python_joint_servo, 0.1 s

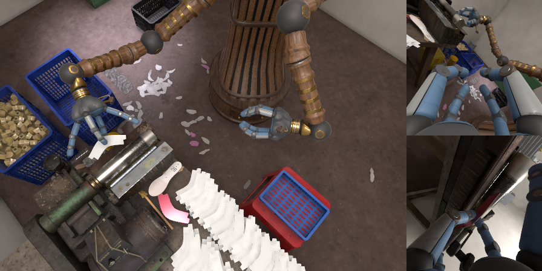R joints 68 53 -27 69 83 -83 -49, 759 -727 901, 81 44 -40, 41 6 91, 0, tips 0 -8 178, 140 0 162, -1 9 178, -140 0 162. L joints -44 104 130 87 -61 -116 31, 660 -175 886, -26 -94 -21, -17 -17 97, 44, tips 0 31 179, 32 0 179, 0 -32 179, -32 0 179. Torso joints 124. Camera 1117 -350 1846, -37 0 -93, 0 100 0
right.servo_j([1.183, 0.933, -0.464, 1.201, 1.448, -1.444, -0.847])
right.gripper.move(0.000)
right.move_thumb(0.000, -0.008, 0.178)
right.move_index(0.140, 0.000, 0.162)
right.move_middle(-0.001, 0.009, 0.178)
right.move_ring(-0.140, 0.000, 0.162)
left.servo_j([-0.772, 1.822, 2.266, 1.519, -1.069, -2.018, 0.540])
left.gripper.move(0.044)
left.move_thumb(0.000, 0.031, 0.179)
left.move_index(0.032, 0.000, 0.179)
left.move_middle(0.000, -0.032, 0.179)
left.move_ring(-0.032, 0.000, 0.179)
torso.move(0.124)

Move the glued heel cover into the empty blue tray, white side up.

right.servo_j([1.214, 0.900, -0.432, 1.251, 1.517, -1.429, -0.884])
right.move_thumb(0.000, -0.002, 0.174)
right.move_index(0.133, 0.000, 0.168)
right.move_middle(0.000, -0.001, 0.172)
right.move_ring(-0.133, 0.000, 0.168)
left.move_ring(-0.033, 0.000, 0.179)
